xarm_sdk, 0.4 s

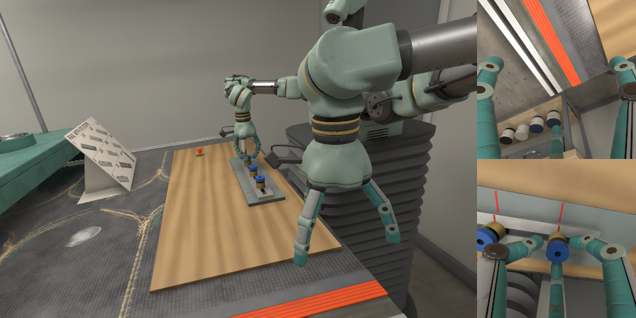R 353 -173 73, 0 -1 -100, -35 -94 0, 41, tips 0 -29 146, 24 14 147, -24 14 147. L 345 463 175, 0 0 -100, 0 -100 0, 142, tips 0 82 147, 71 -41 147, -71 -41 147. Base. Camera 522 763 436, -13 -92 -36, -98 18 -12
right.set_servo_cartesian([352.7, -172.8, 72.8, 179.7, -0.1, -20.3])
right.set_gripper_position(244)
right.move_thumb(0.0, -28.7, 146.5)
right.move_index(24.4, 14.3, 147.0)
right.move_middle(-24.3, 14.2, 146.6)
left.set_servo_cartesian([344.6, 463.1, 175.2, -179.9, 0.0, 0.0])
left.set_gripper_position(850)
left.move_thumb(0.0, 82.0, 146.6)
left.move_index(71.1, -41.1, 146.5)
left.move_middle(-71.1, -41.1, 146.5)
base.move(0.0, 0.0, 0.0)

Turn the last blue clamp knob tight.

right.set_servo_cartesian([352.9, -172.7, 72.9, 180.0, 0.0, 38.5])
right.set_gripper_position(243)
right.move_thumb(0.0, -28.3, 146.4)
right.move_index(24.3, 14.2, 147.0)
right.move_middle(-24.2, 14.2, 146.7)
